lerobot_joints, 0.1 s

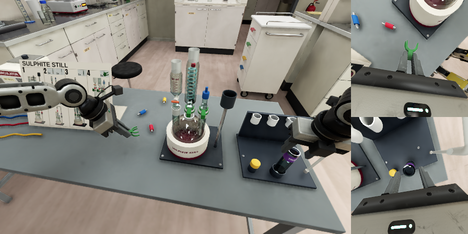R joints 96 67 -105 117 75 -74 65, 432 -293 146, 24 -5 -97, -21 -98 0, 49. L joints 90 66 -106 107 95 -48 -23, 459 230 118, 24 -40 -88, -86 -51 -1, 12. Torso joints 395. Base. Head 8 42. Camera 123 12 515, 74 10 -67, 14 -99 0
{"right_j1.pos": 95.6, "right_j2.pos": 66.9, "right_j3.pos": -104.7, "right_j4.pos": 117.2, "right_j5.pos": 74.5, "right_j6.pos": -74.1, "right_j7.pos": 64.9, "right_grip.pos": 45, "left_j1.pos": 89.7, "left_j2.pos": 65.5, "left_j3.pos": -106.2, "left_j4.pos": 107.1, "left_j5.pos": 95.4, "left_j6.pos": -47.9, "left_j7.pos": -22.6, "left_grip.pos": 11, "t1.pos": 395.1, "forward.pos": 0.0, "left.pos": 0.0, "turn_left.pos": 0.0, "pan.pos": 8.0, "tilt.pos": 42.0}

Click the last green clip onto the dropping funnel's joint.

{"right_j1.pos": 95.7, "right_j2.pos": 66.9, "right_j3.pos": -104.6, "right_j4.pos": 117.2, "right_j5.pos": 74.7, "right_j6.pos": -74.2, "right_j7.pos": 64.9, "right_grip.pos": 45, "left_j1.pos": 92.0, "left_j2.pos": 63.4, "left_j3.pos": -106.5, "left_j4.pos": 113.2, "left_j5.pos": 84.8, "left_j6.pos": -48.4, "left_j7.pos": 0.3, "left_grip.pos": 0, "t1.pos": 394.0, "forward.pos": 0.0, "left.pos": 0.0, "turn_left.pos": 0.0, "pan.pos": 7.9, "tilt.pos": 42.0}
